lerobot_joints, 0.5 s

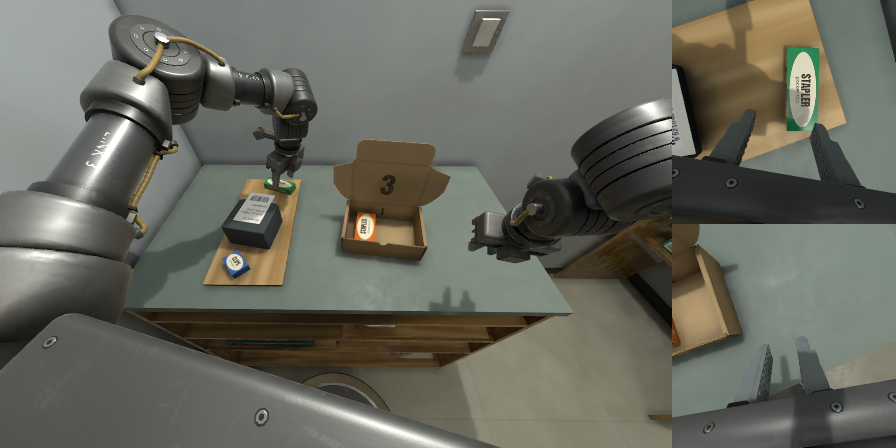R joints 123 30 -113 138 -71 -6 15, 460 -212 146, 37 0 -93, 0 -100 0, 27. L joints 109 18 -130 73 -74 12 33, 645 325 81, 10 31 -95, 95 -32 0, 59. Torso joints 718. Base. Head 14 49. Camera 125 19 531, 63 16 -76, 25 -97 0
{"right_j1.pos": 123.1, "right_j2.pos": 30.4, "right_j3.pos": -113.4, "right_j4.pos": 137.9, "right_j5.pos": -71.1, "right_j6.pos": -6.4, "right_j7.pos": 14.7, "right_grip.pos": 24, "left_j1.pos": 109.4, "left_j2.pos": 17.7, "left_j3.pos": -130.2, "left_j4.pos": 72.6, "left_j5.pos": -73.9, "left_j6.pos": 12.0, "left_j7.pos": 32.7, "left_grip.pos": 53, "t1.pos": 718.5, "forward.pos": 0.0, "left.pos": 0.0, "turn_left.pos": 0.0, "pan.pos": 14.2, "tilt.pos": 49.2}

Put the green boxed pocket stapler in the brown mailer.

{"right_j1.pos": 123.1, "right_j2.pos": 30.4, "right_j3.pos": -113.4, "right_j4.pos": 137.9, "right_j5.pos": -71.1, "right_j6.pos": -6.3, "right_j7.pos": 14.7, "right_grip.pos": 24, "left_j1.pos": 104.5, "left_j2.pos": 13.1, "left_j3.pos": -135.2, "left_j4.pos": 50.3, "left_j5.pos": -75.3, "left_j6.pos": 20.6, "left_j7.pos": 27.2, "left_grip.pos": 53, "t1.pos": 718.5, "forward.pos": -0.1, "left.pos": 0.0, "turn_left.pos": 0.0, "pan.pos": 14.1, "tilt.pos": 49.2}
